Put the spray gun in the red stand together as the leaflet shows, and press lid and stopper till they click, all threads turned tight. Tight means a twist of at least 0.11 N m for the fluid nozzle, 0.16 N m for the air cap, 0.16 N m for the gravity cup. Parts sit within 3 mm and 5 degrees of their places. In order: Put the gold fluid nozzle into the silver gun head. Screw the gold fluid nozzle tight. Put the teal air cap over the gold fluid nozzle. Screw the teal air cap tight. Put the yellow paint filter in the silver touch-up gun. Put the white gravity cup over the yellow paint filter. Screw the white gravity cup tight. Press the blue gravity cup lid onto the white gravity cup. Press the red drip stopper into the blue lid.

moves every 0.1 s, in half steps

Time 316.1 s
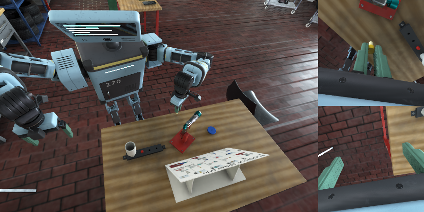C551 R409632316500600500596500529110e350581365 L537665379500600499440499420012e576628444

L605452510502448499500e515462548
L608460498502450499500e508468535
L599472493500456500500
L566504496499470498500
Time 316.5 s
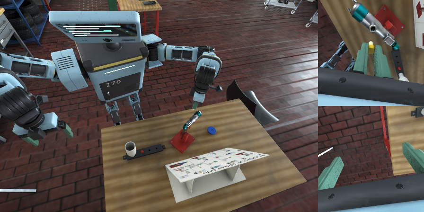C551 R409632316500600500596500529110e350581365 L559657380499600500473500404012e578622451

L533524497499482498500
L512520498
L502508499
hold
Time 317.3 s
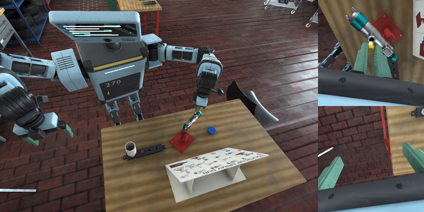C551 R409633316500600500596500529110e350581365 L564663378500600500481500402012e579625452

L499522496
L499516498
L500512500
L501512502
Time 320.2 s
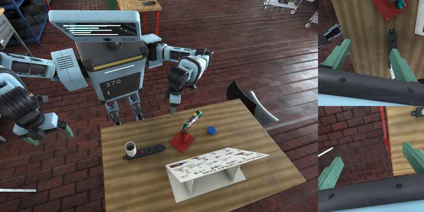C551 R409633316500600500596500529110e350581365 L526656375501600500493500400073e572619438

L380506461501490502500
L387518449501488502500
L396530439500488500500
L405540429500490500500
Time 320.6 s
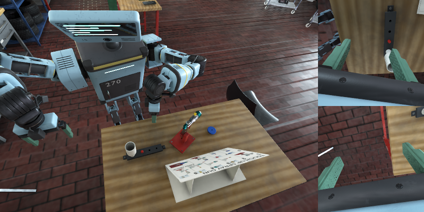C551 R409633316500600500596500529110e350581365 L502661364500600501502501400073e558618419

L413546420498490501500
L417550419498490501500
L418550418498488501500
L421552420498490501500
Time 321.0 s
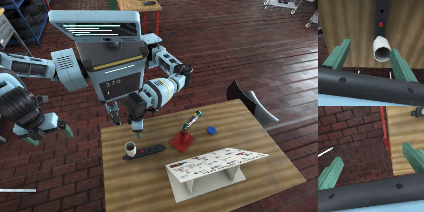C551 R409632316500600500596500529110e350581365 L483671346500600501510501401073e539622403

L427554424498490501500
L443554441498492501500
L469552466498494501500
L490540484
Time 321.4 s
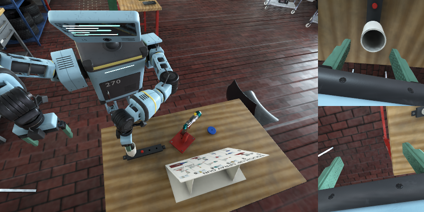C551 R409633316500600500596500529110e350581365 L473683336500600501516501401073e522628396

hold
hold
L502500499
hold
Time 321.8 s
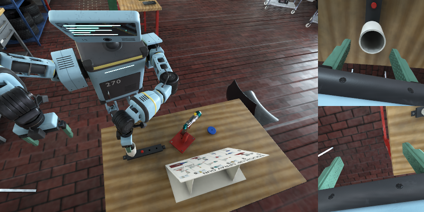C551 R409632316500600500596500529110e350581365 L473684336500600500516500401073e522630396

hold
hold
L502502499
hold
L502500499
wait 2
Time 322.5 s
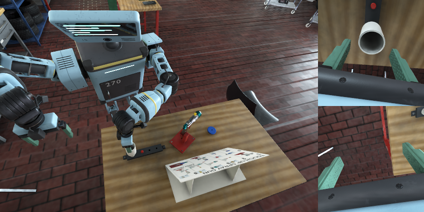C551 R409632316500600500596500529110e350581365 L473684336500600500516500401073e522630396

L502516499
L501534497
L501548497
L499550498
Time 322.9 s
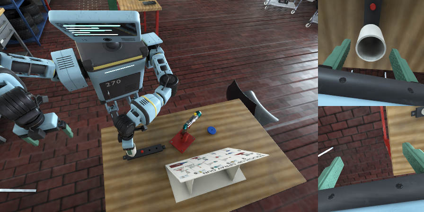C551 R409633316500600500596500529110e350581365 L474692335500600500516500401073e522633395

L500546500
L500534500
L500518500
hold
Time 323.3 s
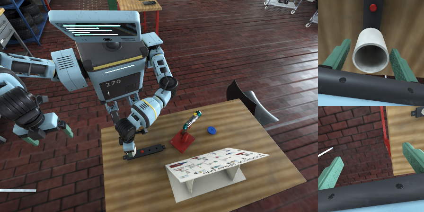C551 R409632316500600500596500529110e350581365 L474698335500600500516500401073e522637395

hold
L500500500500500500460
L500500500500500500460
L500500500500500500460
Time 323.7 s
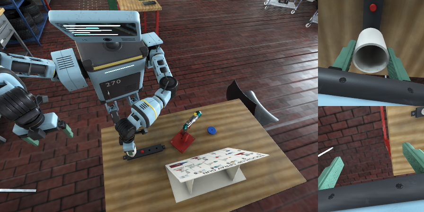C551 R409632316500600500596500529110e350581365 L474698335500600500516500401054e522637395

L500500500500500500490
L500496500500500500490
L500472500500500500490
L503444503500498500500
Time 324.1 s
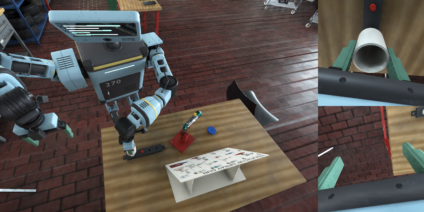C551 R409633316500600500596500529110e350581365 L474694335500600500516500401054e522636395

L520422521500494500500
L540412541500488500500
L558414558500486500500e580446535
L571422570502486499500
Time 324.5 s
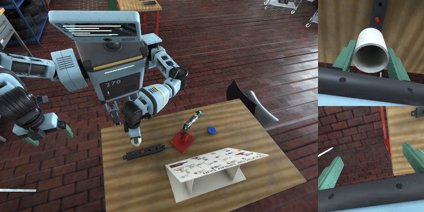C551 R409633316500600500596500529110e350581365 L483676345500600499524499403054e533625400

L575428575503484501500
L575430575503484501500
L575434575502484499500
L579434574502484499500
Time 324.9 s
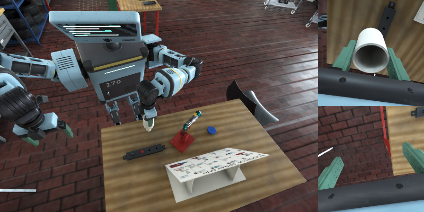C551 R409632316500600500596500529110e350581365 L500661361500600499536499407054e552618413

L584434570502484499500e562448580
L588436564502484499500e555436591
L595438554502484499500e546444590
L602444543503484501500e539456588
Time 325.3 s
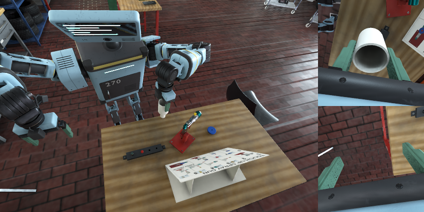C551 R409632316500600500596500529110e350581365 L519647374500600500546500411054e564606432

L611448531501484502500e534468579
L614450522500484500500e524474570
Re501494504 L615456515501484497500e515478554
L616458506499486498500e509486539
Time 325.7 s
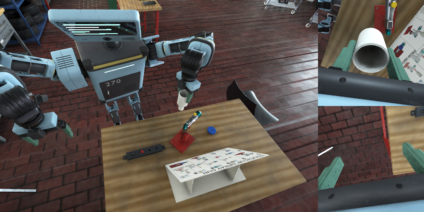C551 R409632316500600500596500529110e350580365 L544637378500600500557500418054e570600447

L614472505500486500500e512504528
L607474503499486498500e505494520
L573500502499490498500e502492518
L536522500499494498500e503500509
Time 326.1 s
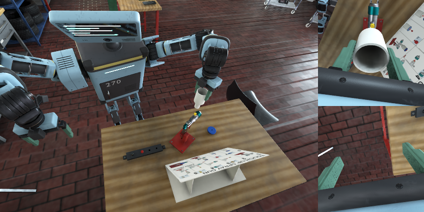C551 R409632316500600500596500529110e350580365 L563634379499600500564500423054e571600452

L512522498
hold
hold
hold
L500500500
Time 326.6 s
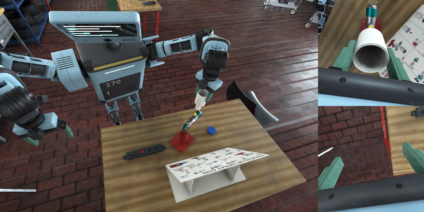C551 R409632316500600500596500529110e350581365 L564636379500600500564500423054e572600453

hold
L500506500
L497520499
L497530499
L497536499
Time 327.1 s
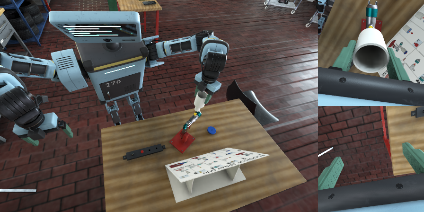C551 R409633316500600500596500529110e350581365 L564640378500600500564500423054e573602453

L500538500
L500540500
L500536500
L500528500
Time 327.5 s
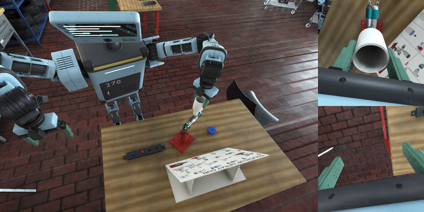C551 R409633316500600500596500529110e350581365 L564648378500600500564500423054e574605454

L500520500
L500514500
L500510500
L500508500
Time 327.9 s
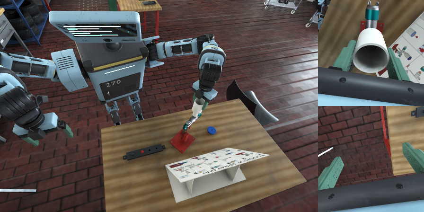C551 R409632316500600500596500529110e350581365 L564652378500600500564500423054e575607454

L500510500
L500510500
L498508501
hold
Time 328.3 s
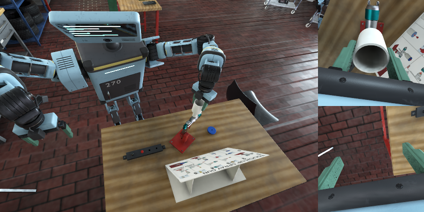C551 R409632316500600500596500529110e350581365 L564653378500600500564500423054e575608454

hold
L500504500502550499500
L500504500502600499500e501506497
L501504502502618499500
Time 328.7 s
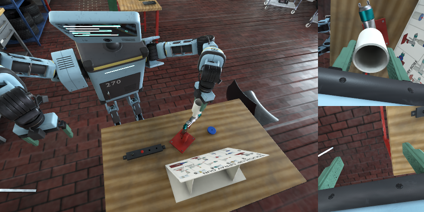C551 R409633316500600500596500529110e350581365 L564653378500600500533500405054e575608454

L500504500501618497500
L500504500499618498500
L501504502499620498500e502506499
L500504500499620498500
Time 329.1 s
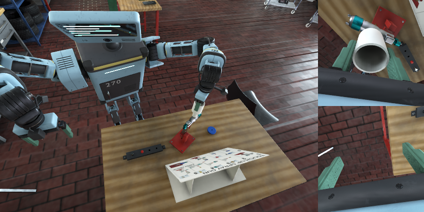C551 R409632316500600500596500529110e350581365 L564653378499600500438500421054e576610453

L500504500499620498500
L501502502499620498500
L501502502499620498500e503508501
L501502502499620498500
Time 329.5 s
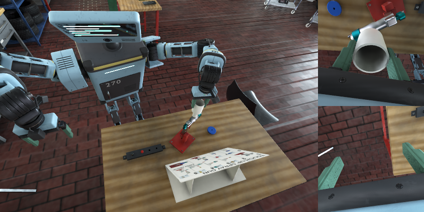C551 R409633316500600500596500529110e350581365 L564653378499600501401499488054e576612452

L501502502497620499500
L501502502497622499500e503508501
L501502502499620498500
L501502502499618498500
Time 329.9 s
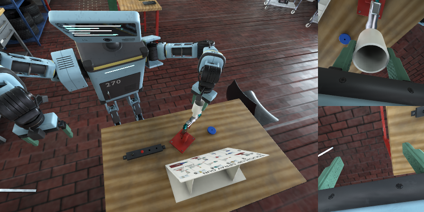C551 R409632316500600500596500529110e350580365 L563653378499600501437499577054e577614452

L501502502497620499500
L501502502497620499500e502502506
L501500502497618499500
L501500502497620499500
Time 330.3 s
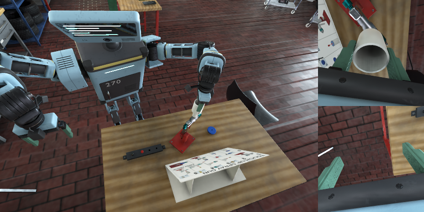C551 R409633316500600500596500529110e350580365 L563654378500600501521499598054e577615452

L501500502497620499500
L500500500497620499500
L500500500497618499500e501502504
L500500500498618501500
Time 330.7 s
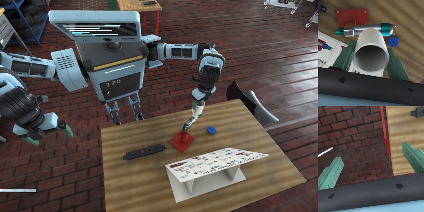C551 R409632316500600500596500529110e350580365 L564654378500600501589499545054e577617451

L500500500498610501500
L500500500498570501500
L500500500498526501500
hold
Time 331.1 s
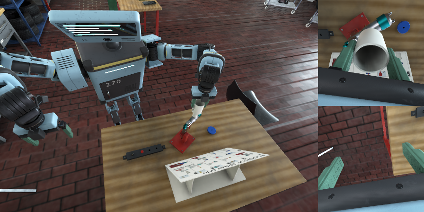C551 R409633316500600500596500529110e350580365 L564654378501600501600499504054e577618451

hold
L500500500498498501510
hold
hold
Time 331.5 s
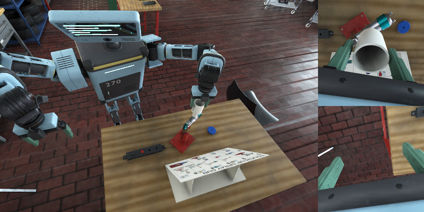C551 R409632316500600500596500529110e350580365 L564654378500600501600500505064e577618451

hold
L500500500498492501500
L500500500500452500500e499490504
L500500500501406502500e496472508
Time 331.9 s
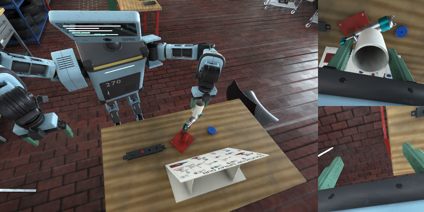C551 R409633316500600500596500529110e350580365 L564654378500600500598500520064e577618452

L500500500501384502500
L500498500500382500500
L500502500500382500500
L500500500500382500500e499492503
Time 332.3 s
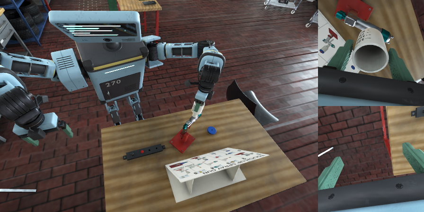C551 R409632316500600500596500529110e350581365 L564654378500600500547500588064e577614452

L500500500499382503500
L500498500498380501500e498486505
L500500500500380500500
L499500498501382502500
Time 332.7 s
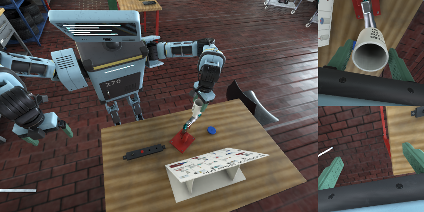C551 R409632316500600500596500529110e350580365 L564653378500600500451500587064e576612453

L500504500501382502500
L500500500500382500500e498486505
L500498500500382500500
L500498500500382500500
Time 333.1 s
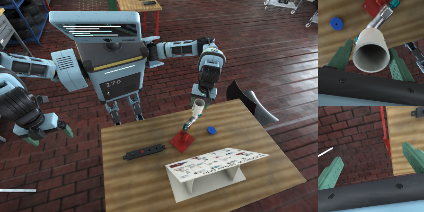C551 R409633316500600500596500529110e350581365 L564654378500600500404500527064e576610453

L500498500500382500500
L500500500501382502500e498488505
L500500500501382502500
L502500499500382500500
